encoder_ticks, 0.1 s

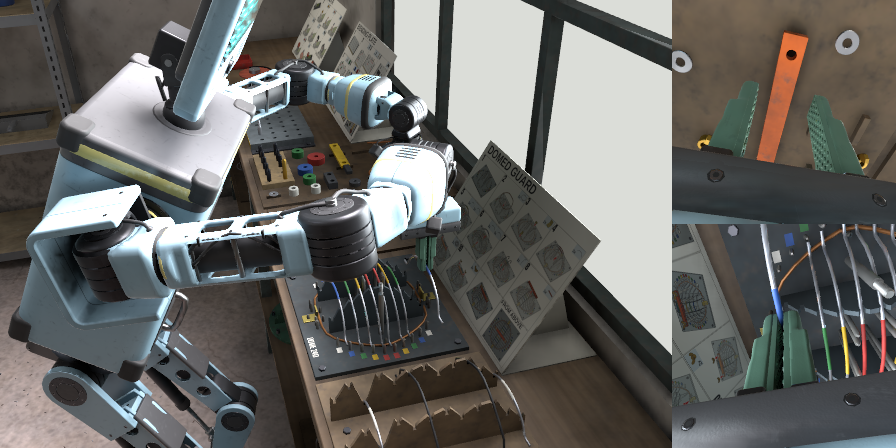R joints 128 9 -99 81 102 -85 -38, 526 0 155, 0 0 -100, -95 -31 0, 3. L joints 112 67 -91 97 87 -84 48, 498 418 72, 0 0 -100, -30 95 0, 40. Torso joints 405. Base. Camera 464 -1029 868, -8 85 -52, 100 8 -4
3500,2155,920,2966,3203,1084,1613,3,3317,2813,1009,3156,3042,1089,2592,40,405,0,0,2048

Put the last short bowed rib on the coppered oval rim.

3493,2085,910,2956,3204,1108,1670,0,3318,2814,1009,3157,3043,1088,2592,40,404,0,0,2048
